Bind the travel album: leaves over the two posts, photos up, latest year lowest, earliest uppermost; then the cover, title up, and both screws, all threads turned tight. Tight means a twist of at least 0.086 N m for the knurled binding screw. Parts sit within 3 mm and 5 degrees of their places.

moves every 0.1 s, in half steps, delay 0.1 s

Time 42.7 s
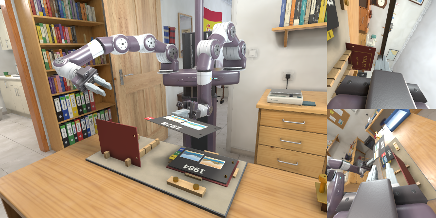C516 R445532428583541462445549432026e445488491 L509562427436488424512401505001e550502476

R435536513460484547500 L524590503515484494500
R447554509467488537500 L509574502
R460570506477492528500 L502562499
R477572500489496514500 L499546498
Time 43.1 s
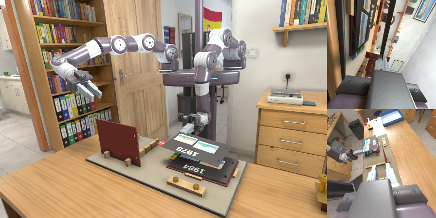C516 R433540431572554456443508418026e442489495 L515582429446499416508400496001e548515479

R489558497497498505500 L499530498
R494534495 L498514499
R494514495
hold
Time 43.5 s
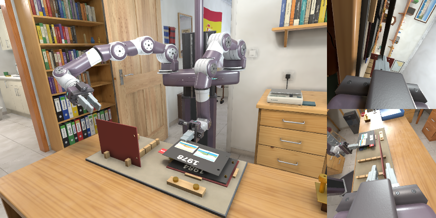C516 R431551432569556455445500416026e441496495 L515588428446499416508400496001e549521480

L498504499
hold
hold
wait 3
R492504494 L498502499
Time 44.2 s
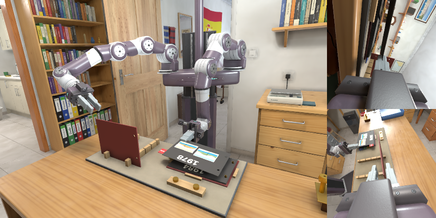C516 R431551432569556455445500417026e441496495 L515588429446500416508400495001e549521480

hold
hold
hold
R493516498500500500503 L507504494
R493534496 L515508487500498500500
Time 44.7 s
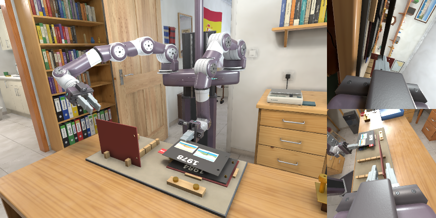C516 R431551432569556455445500417026e441496495 L515588429446500416508400495001e549521480

R494554493 L518510484
R498564492 L516508485
R505554488 L513508488501500502500
R512536484 L508506491
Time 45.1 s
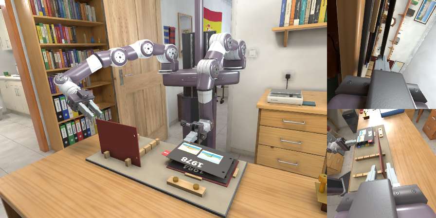C516 R431560432569556455445501416029e441504494 L519589426447500415508400495001e552522478

R508518485 L505508494
R503510489500500500471 L499510496
L498510499
R494506495 L496510499
